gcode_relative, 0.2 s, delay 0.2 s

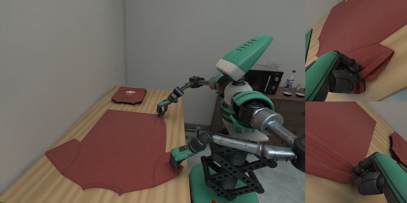R 523 -121 817, 1 0 -100, 100 0 1, 0, tips 17 50 121, 23 60 127, 3 52 124, -12 50 122, -27 51 109. L 409 366 816, -1 -2 -100, -100 -1 1, 0, tips 17 -53 119, 27 -58 126, 5 -48 123, -12 -49 122, -27 -51 110. Base. Camera 481 982 1434, 10 -90 -42, -99 -13 4

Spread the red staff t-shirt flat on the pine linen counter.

T1 G91 G1 X1.0 Y0.0 Z3.0 A-0.1 B0.2 C-0.2 S0.0
T1 M100 (ring) 0.0 -0.9 0.0
T2 G91 G1 X2.2 Y-0.3 Z5.2 A0.2 B0.0 C0.0 S0.0
